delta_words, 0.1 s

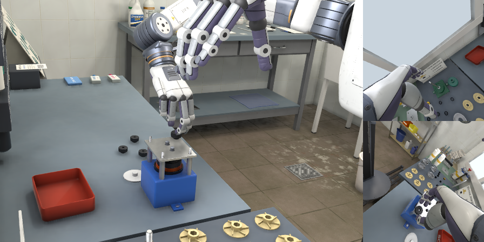R 10 350 826, 0 100 0, 52 0 -86, 31, tips 15 24 125, 24 70 125, 6 70 125, -10 40 66, -22 39 59. L 64 115 476, 0 100 0, 92 0 40, 96, tips 15 12 123, 21 -106 124, 4 -106 125, -13 -107 122, -28 -104 102. Base. Camera 505, 2 38 92, 100 -6 0

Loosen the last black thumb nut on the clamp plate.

R down 12 tipaway 0 close 1t500499500i500500500m500500500r500500500l501500500 L right 0 B500500500
